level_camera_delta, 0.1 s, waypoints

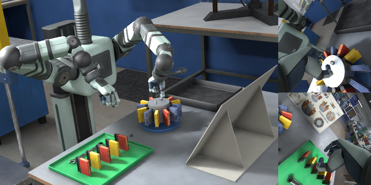R -165 603 1396, 2 100 0, 77 -2 -64, 13, tips 14 21 90, 14 58 91, 5 36 62, -8 34 55. L 23 659 1597, 0 100 1, 41 1 -91, 12, tips 15 -22 90, 15 -57 91, 5 -36 62, -8 -34 56. Base. Camera 784, -3 37 93, 100 9 0

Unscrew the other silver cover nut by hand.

R501500500500497500501t500500500i500500501m500500500r500500500 L500500500t500500500i500501500m499500500r500500499
